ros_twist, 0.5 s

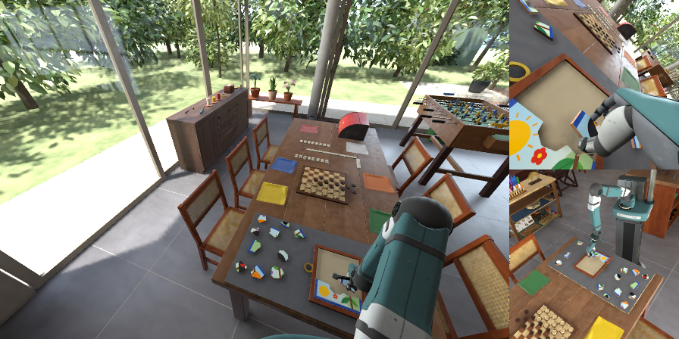R 429 -198 833, -13 -2 -99, 91 -40 -11, 24, tips 15 19 124, 15 72 125, 6 45 63. Base. Camera 26 183 1744, 79 9 -61, 11 -99 0

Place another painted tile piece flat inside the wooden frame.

twist: {linear: {x: 0.052, y: 0.159, z: -0.021}, angular: {x: 0.06, y: 0.09, z: 0.37}}
gripper: {position: 0.009}
thumb: {thumb_x: 0.000, thumb_y: 0.000, thumb_z: 0.000}
index: {index_x: 0.000, index_y: 0.000, index_z: 0.000}
middle: {middle_x: 0.000, middle_y: 0.000, middle_z: 0.000}
cmd_vel: {linear: {x: 0.000, y: 0.000}, angular: {z: 0.000}}
